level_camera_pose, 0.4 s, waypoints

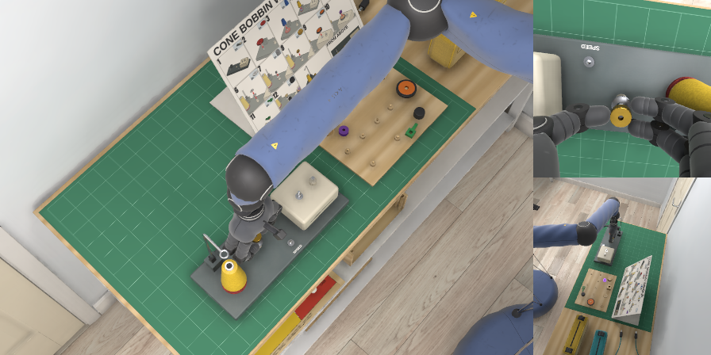R -108 1453 536, -1 100 1, -64 0 -77, 21, tips 0 -25 159, 15 19 160, -15 18 160. Base. Camera 2366, -5 90 43, 100 6 0
R473863384499600501436500423021t500500500i500500500m500500500 B500500500

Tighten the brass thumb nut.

R473863384500600500514500401021t500501500m500501500
